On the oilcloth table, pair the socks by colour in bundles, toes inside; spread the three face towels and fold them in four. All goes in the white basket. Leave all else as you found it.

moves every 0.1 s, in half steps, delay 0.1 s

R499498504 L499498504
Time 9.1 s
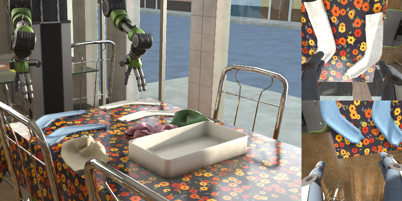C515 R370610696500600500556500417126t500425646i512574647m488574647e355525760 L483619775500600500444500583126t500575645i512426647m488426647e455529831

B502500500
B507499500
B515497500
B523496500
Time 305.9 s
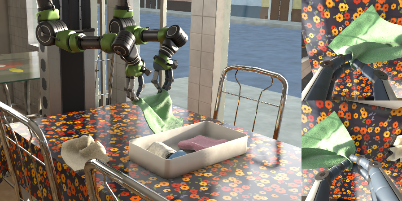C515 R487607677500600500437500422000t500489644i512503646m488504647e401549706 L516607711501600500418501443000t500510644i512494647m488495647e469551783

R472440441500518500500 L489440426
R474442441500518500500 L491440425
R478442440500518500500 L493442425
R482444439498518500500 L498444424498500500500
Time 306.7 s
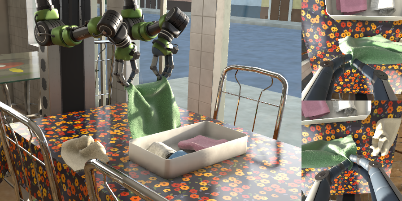C515 R480587656501600499422500437000t500489644i512503646m488504647e401548701 L515587684501600499418500443000t500510644i512494647m488495647e482550767

R495456444493512496500 L507456428493500494500
R496464452495510497500 L506462440493500496500
R498472461495508497500 L504470452495500497500
R499480475 L502480470
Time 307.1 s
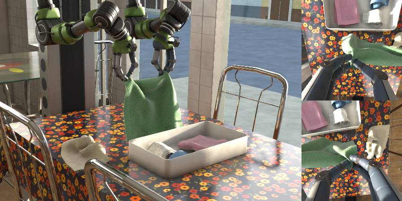C515 R479580645503600496418500443000t500489644i512503646m488504647e403547696 L516579671504600495417500444000t500510644i512494647m488495647e487547756

L501490486
R498494498 L500496498498500500500
hold
hold
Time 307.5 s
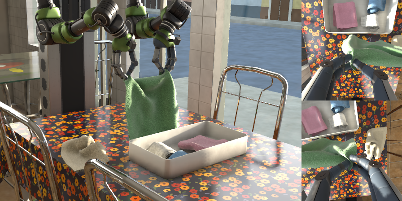C515 R480578644503600495417500444000t500489644i512503646m488504647e404546695 L517578669504600494417500444000t500510644i512494647m488495647e488547754

hold
hold
hold
hold
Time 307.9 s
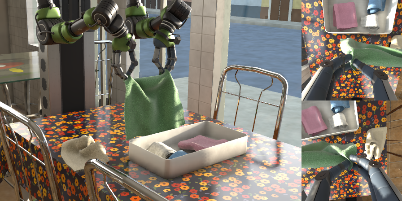C515 R480578644503600494417500444000t500489644i512503646m488504647e404546695 L517578669504600494417500444000t500510644i512494647m488495647e488547754

hold
hold
L498498502
hold
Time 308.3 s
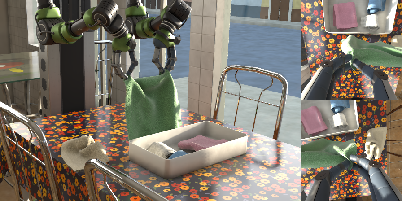C515 R480578644503600494417500444000t500489644i512503646m488504647e404546695 L517578669504600494417500444000t500510644i512494647m488495647e488547754

hold
hold
hold
hold
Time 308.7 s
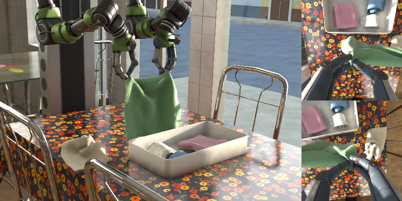C515 R480578644503600494417500444000t500489644i512503646m488504647e404546695 L517578669504600494417500444000t500510644i512494647m488495647e488547754

hold
hold
R494510507502500500500 L496510509502500500500
R488522516504500503500 L490522516505500503500
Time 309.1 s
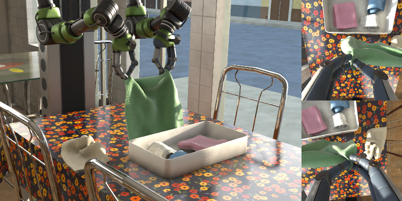C515 R480578644503600494417500444000t500489644i512503646m488504647e404546695 L517578669504600494417500444000t500510644i512494647m488495647e488547754

R482538527507500504500 L484540527507500504500
R477548534507500504500 L478550534509500506500
R471556539507500504500 L475558542
R471558543 L473560543505500503500
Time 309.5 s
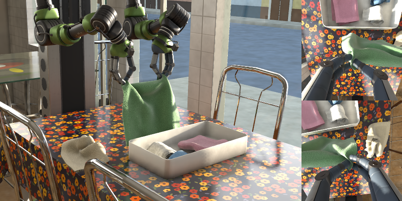C515 R477585648501600498417500444000t500489644i512503646m488504647e401547698 L514585673501600499417500444000t500510644i512494647m488495647e486548757

R471558543 L472560545
R471558543 L470560545
R469558542 L470560545
R468560544 L470558545
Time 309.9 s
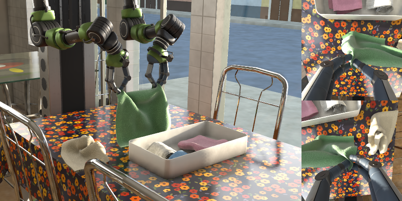C515 R472596655500600500417500444000t500489644i512503646m488504647e395549704 L509596681500600500417501444000t500510644i512494647m488495647e482550765

R468558544 L470558545
R468558544 L470556545
R468556546 L468556544
R468556546 L468556546
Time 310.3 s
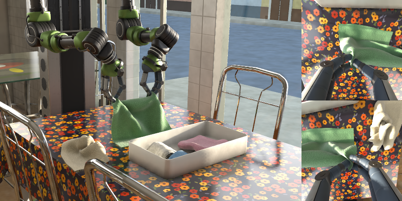C515 R466606663500600500417500444000t500489644i512503646m488504647e388551711 L504606689500600500417501444000t500510644i512494647m488495647e477551773

R468556546 L467556548
R468556546 L469556549
R467556548 L469554549
R467554548500500500500 L467554548
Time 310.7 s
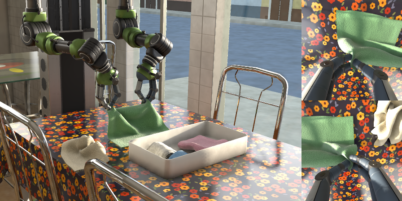C515 R460617672500600500417500444000t500489644i512503646m488504647e380551718 L498617698501600500417501444000t500510644i512494647m488495647e471551783

R465554548 L467554548
R465552550 L467552548
R465552550 L467552550
R465550552 L465550552
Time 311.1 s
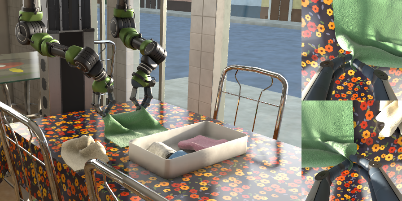C515 R455626679500600500417500444000t500489644i512503646m488504647e376550721 L493626705500600500417501444000t500510644i512494647m488495647e469550788

R463550551 L464550554
R462548553 L464548554
R460546553 L462546555
R462542555 L462540555
